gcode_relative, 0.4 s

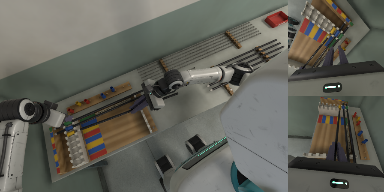R 443 132 82, 14 72 -68, 98 -20 0, 11. L 534 398 168, 20 -2 -98, 76 63 14, 20. Base. Camera 201 147 775, 37 -13 -92, -50 -86 -8

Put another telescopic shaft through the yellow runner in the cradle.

T1 G91 G1 X3.8 Y13.3 Z-0.9 A-0.5 B0.0 C-0.5 S0.0
